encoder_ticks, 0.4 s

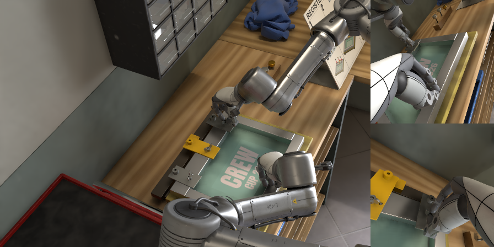R joints 75 64 -89 120 42 -75 103, 653 -242 885, 0 -1 -100, 95 -32 0, 0, tips 18 39 122, 19 63 124, 7 48 70, -11 46 62. L joints 93 33 -107 135 28 -63 102, 435 -85 878, 0 -1 -100, -74 67 -1, 0, tips 18 -46 132, 24 -56 134, 6 -58 134, -11 -61 131. Torso joints 664. Base. Camera 222 631 1926, 38 -57 -73, -89 -45 -11
2896,2776,1032,3410,2522,1198,3222,0,18,39,122,19,63,124,7,48,70,-11,46,62,3105,2423,833,3589,2369,1326,3209,0,18,-46,132,24,-56,134,6,-58,134,-11,-61,131,664,0,0,2048

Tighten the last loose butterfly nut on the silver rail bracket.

2908,2812,1044,3446,2538,1219,3175,13,16,29,122,18,73,124,7,48,77,-11,44,68,3096,2418,825,3581,2362,1324,3209,0,17,-42,134,24,-59,135,6,-59,135,-11,-62,131,663,0,0,2048
